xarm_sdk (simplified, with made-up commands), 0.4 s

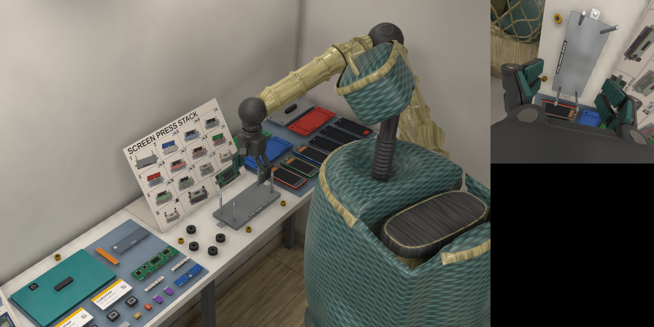R 566 28 146, -1 0 -100, 94 33 -1, 98. Base. Camera -717 855 1306, 68 -43 -59, -52 -85 1
arm.set_servo_cartesian([566.2, 27.6, 146.0, -179.6, -0.1, 109.5])
arm.set_gripper_position(743)
base.move(0.0, 0.0, 0.0)

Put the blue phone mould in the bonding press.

arm.set_servo_cartesian([570.8, 20.7, 140.9, -180.0, 0.2, 107.7])
